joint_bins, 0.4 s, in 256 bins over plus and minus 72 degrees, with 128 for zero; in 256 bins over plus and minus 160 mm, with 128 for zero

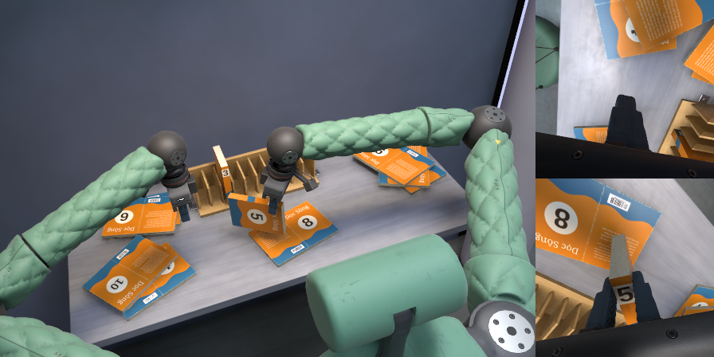R joints 102 35 -85 119 98 -85 33, 634 4 147, 12 16 -98, -79 62 1, 20. L joints 106 54 -87 117 105 -99 -25, 655 231 180, 0 -1 -100, 100 0 0, 0. Torso joints 454. Base. Camera -277 253 1067, 73 -19 -66, -32 -95 -8

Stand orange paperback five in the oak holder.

126 123 133 118 139 116 57 32 128 128 128 128 128 128 128 0 128 128 128 128
